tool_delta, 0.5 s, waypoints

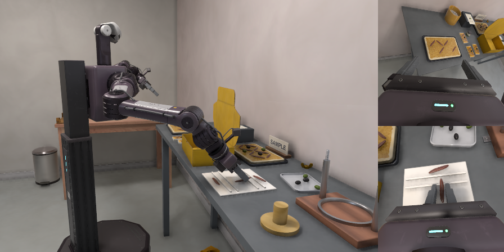R 194 369 897, 67 72 17, 24 0 -97, 21. L -232 162 1861, 73 62 -29, -11 -31 -95, 110. Base. Camera 394, 0 21 98, 100 -1 0

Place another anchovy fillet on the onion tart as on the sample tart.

R502500497500500500488 L500500500500500500500 B500500500
